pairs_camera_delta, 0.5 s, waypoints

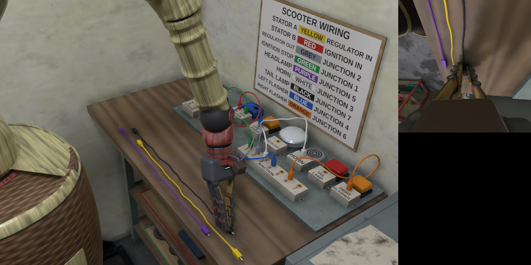R 68 226 1060, 10 96 26, 83 -22 51, 11. Base. Camera 806, 0 -83 -56

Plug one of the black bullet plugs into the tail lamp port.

position x=+7 y=-16 z=-5 rotation rx=+2.4 ry=+3.3 rz=-1.2 grip=-11 | base forward=+0 left=+0 turn_left=+0.0
